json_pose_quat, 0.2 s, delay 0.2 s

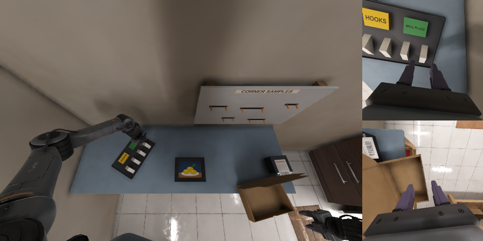R 242 -605 232, 0 0 -100, -89 -47 0, 45. L 424 357 114, 0 0 -100, 97 -23 0, 40. Base. Head 15 63. Camera 221 16 1006, 44 12 -89, 26 -96 0
{"right": {"position": [0.242, -0.605, 0.232], "rotation": [0.001, -0.856, 0.517, 0.000], "gripper": 0.045}, "left": {"position": [0.424, 0.357, 0.114], "rotation": [0.000, -0.785, -0.619, -0.001], "gripper": 0.040}, "base": [0.000, 0.000, 0.000], "head": [0.266, 1.101]}

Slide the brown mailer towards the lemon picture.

{"right": {"position": [0.238, -0.604, 0.149], "rotation": [0.000, -0.856, 0.517, -0.001]}, "left": {"position": [0.424, 0.358, 0.114]}, "head": [0.268, 1.101]}
